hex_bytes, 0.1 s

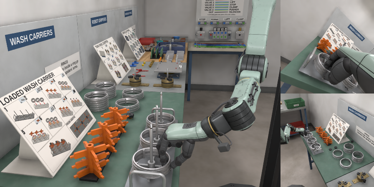R 82 487 685, -29 95 11, -90 -31 32, 7, tips 19 41 148, 30 67 150, 7 68 150, -13 52 67. Base. Camera 543, -1 35 94, 100 2 0

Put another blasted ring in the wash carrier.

800800800800800800E1E8067D380080183C8018008368028007F3813800800800
